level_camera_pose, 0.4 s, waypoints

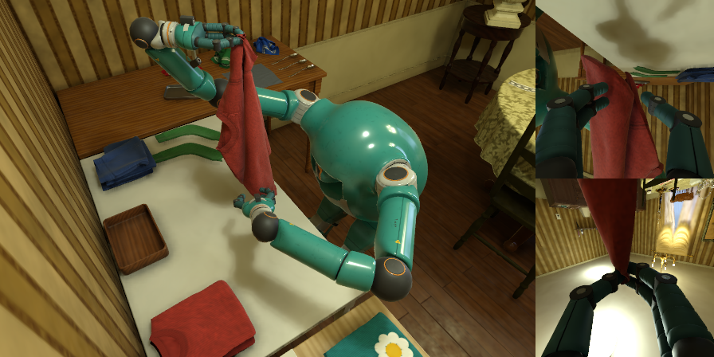R -76 353 825, 98 -1 -18, 18 0 98, 0, tips 0 -7 146, 12 5 147, -12 5 148. L -50 795 722, -18 47 87, -98 0 -20, 44, tips 0 31 146, 12 -30 146, -12 -30 147. Base. Camera 958, 0 71 71, 100 1 0
R481588456598499482518500598000t500500500i500500500m500500500 L487699430482547587402500480044t500500500i500500500m500500500 B500500500

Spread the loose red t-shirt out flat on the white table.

R480586456598494482518500598000t500531480i500476486m500474485 L486699431484539591402501483039t500498500i500502500m500502500
